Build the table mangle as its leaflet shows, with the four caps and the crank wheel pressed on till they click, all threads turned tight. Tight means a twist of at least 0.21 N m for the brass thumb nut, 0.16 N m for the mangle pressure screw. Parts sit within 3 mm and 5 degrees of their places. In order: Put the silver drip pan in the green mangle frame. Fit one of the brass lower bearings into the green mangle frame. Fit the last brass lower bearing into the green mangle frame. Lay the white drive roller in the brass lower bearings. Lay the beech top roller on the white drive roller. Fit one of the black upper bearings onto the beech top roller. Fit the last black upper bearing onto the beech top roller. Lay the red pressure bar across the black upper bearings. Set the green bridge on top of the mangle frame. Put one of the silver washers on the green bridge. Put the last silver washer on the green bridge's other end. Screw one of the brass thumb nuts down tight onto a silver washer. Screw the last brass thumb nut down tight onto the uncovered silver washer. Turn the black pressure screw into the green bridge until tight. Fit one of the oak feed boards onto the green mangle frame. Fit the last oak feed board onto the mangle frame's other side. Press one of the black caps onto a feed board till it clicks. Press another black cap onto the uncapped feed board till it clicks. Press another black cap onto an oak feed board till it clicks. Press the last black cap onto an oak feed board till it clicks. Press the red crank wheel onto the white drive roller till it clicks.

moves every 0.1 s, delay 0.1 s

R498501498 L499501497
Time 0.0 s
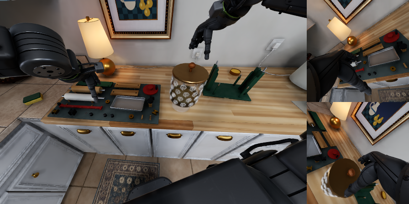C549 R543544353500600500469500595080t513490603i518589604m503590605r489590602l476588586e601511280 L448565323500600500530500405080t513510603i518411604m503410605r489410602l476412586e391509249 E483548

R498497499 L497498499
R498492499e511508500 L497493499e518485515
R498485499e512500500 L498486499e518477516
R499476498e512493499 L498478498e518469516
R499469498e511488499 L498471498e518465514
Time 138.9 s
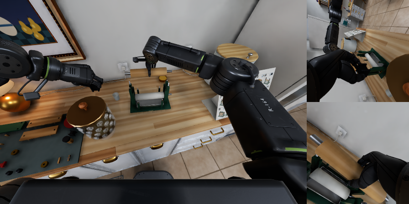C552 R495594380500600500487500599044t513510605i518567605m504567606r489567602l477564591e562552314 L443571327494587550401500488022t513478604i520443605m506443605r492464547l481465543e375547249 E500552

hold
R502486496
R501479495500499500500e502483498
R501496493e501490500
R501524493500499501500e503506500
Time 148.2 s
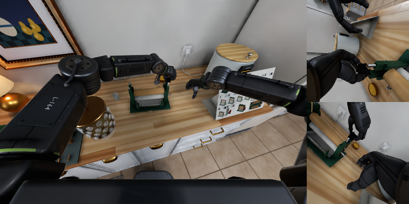C552 R554609353499600500475500597060t512503605i517576605m503576606r489576602l478575592e618556281 L525608382494586551400499490022t513478605i520443605m506444605r492464547l481465543e447551313 E500552

hold
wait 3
R498499499 L498498498
R497499499 L497497497
hold
hold
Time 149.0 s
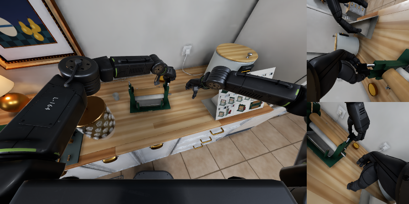C552 R554609353499600500475500597060t512503605i517576605m503576606r489576602l478575592e617556281 L524608382494586551400499490022t513478605i520443605m506444605r492464547l481465543e447551313 E500552

R498500499 Lm499509496
hold
hold
L499500498
L498506498501500500500
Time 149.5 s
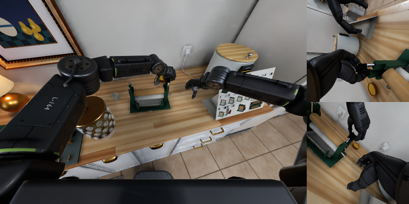C552 R554609353499600500475500597060t512503605i517576605m503576606r489576602l478575592e617556282 L524608382494586551400499490021t513478605i520443605m505444605r492464547l481465543e447551313 E500552

L498513498502499501500
L498517498
L499518498e508508501
L499521498
L499524498
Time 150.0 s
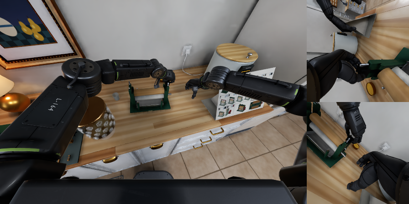C552 R554609353499600500475500597060t512503605i517576605m503576606r489576602l478575592e617556282 L524614382493585553401499489021t513478605i520443605m505444605r492464547l481465543e448553313 E500552

L499526498
L499525498
L498520498
L499514498
L499507498
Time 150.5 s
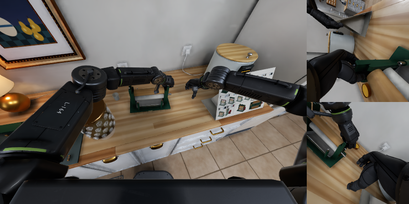C552 R554609353499600500475500597060t512503605i517576605m503576606r489576602l478575592e617556282 L524624382493585553401498489021t513478605i520443605m505444605r492464547l481465543e450559313 E500552

hold
hold
R499499499 L499501498
hold
hold
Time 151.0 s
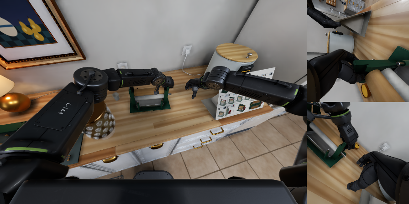C552 R554609354499600500475500597060t512503605i517576605m503576606r489576602l478575592e617556282 L524625382493585553401498489021t512478604i520443605m505444605r492464547l481465543e451560313 E500552

hold
L499499498t504485496i499506499
hold
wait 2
R499500497500499500500 Lt502485496m500508497
R501504488500496500500 Lt501493499i499503500m500504499
